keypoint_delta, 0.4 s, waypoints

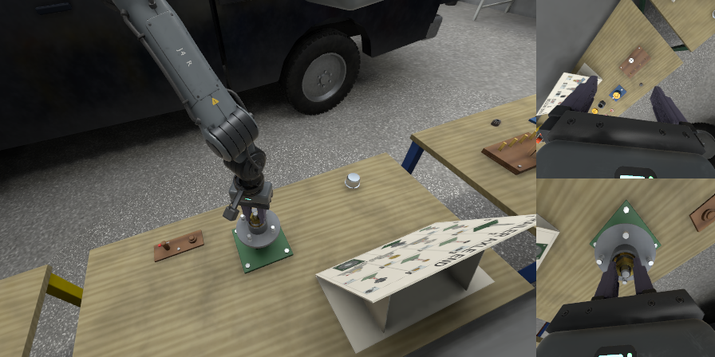R -74 543 361, 0 100 0, -97 0 23, 28. L 849 62 633, 3 98 -20, -79 14 59, 94. Base. Camera 696, -6 74 67, 100 8 0

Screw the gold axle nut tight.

R500500500470500479532501520 L500500500 B500500500
